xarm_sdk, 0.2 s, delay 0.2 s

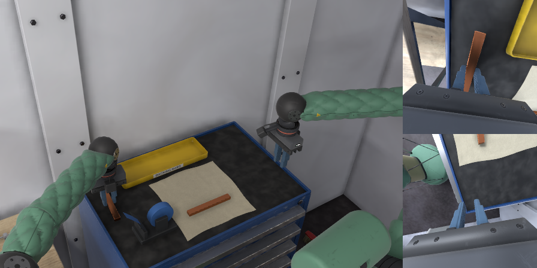R 540 -216 166, 0 0 -100, 100 0 0, 22. L 761 285 32, 0 0 -100, -7 -100 0, 20. Base. Camera -258 606 1148, 66 -42 -62, -51 -86 4
right.set_servo_cartesian([539.8, -215.7, 166.3, -180.0, 0.0, 90.2])
right.set_gripper_position(167)
left.set_servo_cartesian([761.4, 284.8, 32.5, -179.9, -0.1, -4.0])
left.set_gripper_position(151)
base.move(0.0, 0.0, 0.0)

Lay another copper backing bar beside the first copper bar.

right.set_servo_cartesian([538.2, -215.5, 167.3, -180.0, -0.1, 90.2])
left.set_servo_cartesian([743.9, 254.7, 112.4, -180.0, 0.0, -3.0])
left.set_gripper_position(1)
base.move(0.1, 0.0, 0.0)
